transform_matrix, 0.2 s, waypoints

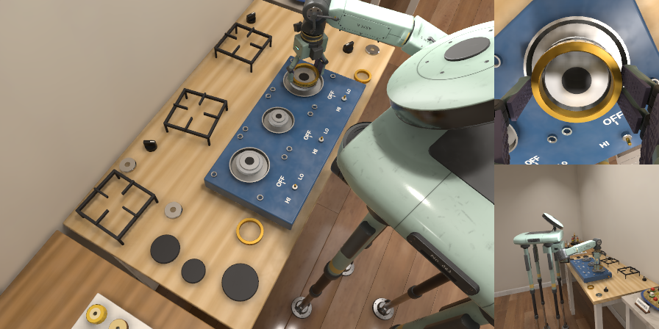R 578 -164 110, 0 0 -100, -28 -96 0, 90. Base. Camera 59 518 983, 38 -32 -87, -65 -76 0
matrix: 0.959 -0.282 0.001 0.578 -0.282 -0.959 0.000 -0.164 0.001 0.000 -1.000 0.110; gripper: 0.090
base: 0.000 0.000 0.000

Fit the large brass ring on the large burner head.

matrix: 0.959 -0.282 0.001 0.578 -0.282 -0.959 0.000 -0.164 0.001 0.000 -1.000 0.105; gripper: 0.085
